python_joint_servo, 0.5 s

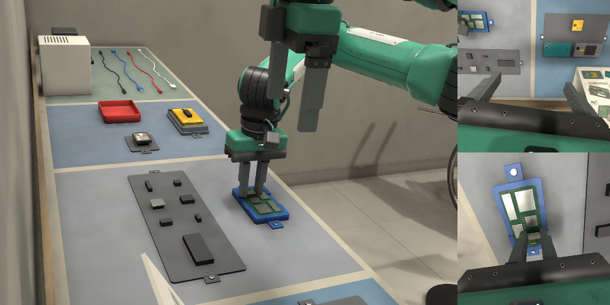R joints 95 72 -100 126 -93 84 -44, 447 -339 28, 0 -1 -100, 99 16 0, 22. L joints 118 10 -88 89 -62 96 -99, 498 -61 297, 0 0 -100, 0 100 0, 110. Torso joints 558. Camera 701 462 469, -22 -89 -40, -97 21 8
right.servo_j([1.649, 1.255, -1.753, 2.206, -1.626, 1.471, -0.775])
right.gripper.move(0.022)
left.servo_j([2.063, 0.176, -1.544, 1.559, -1.087, 1.683, -1.724])
left.gripper.move(0.110)
torso.move(0.558)

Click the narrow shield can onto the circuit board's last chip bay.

right.servo_j([1.652, 1.254, -1.749, 2.204, -1.620, 1.475, -0.777])
right.gripper.move(0.027)
